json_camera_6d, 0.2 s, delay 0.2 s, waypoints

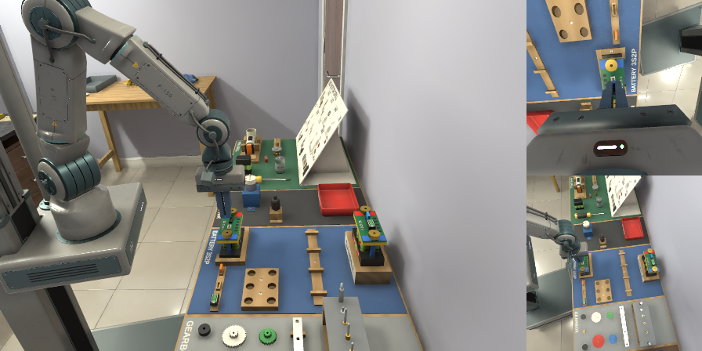R -94 92 885, 7 88 47, -100 3 8, 4. Base. Camera 623, -6 -88 -48
{"arm": {"position": [-0.094, 0.092, 0.885], "rotation": [-0.052, 0.477, -0.877, -0.996, 0.035, 0.078], "gripper": 0.004}, "base": [0.000, 0.000, 0.000]}

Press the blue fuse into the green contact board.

{"arm": {"position": [-0.088, 0.081, 0.920], "rotation": [-0.053, 0.486, -0.872, -0.997, 0.030, 0.077], "gripper": 0.000}, "base": [0.000, 0.000, 0.000]}
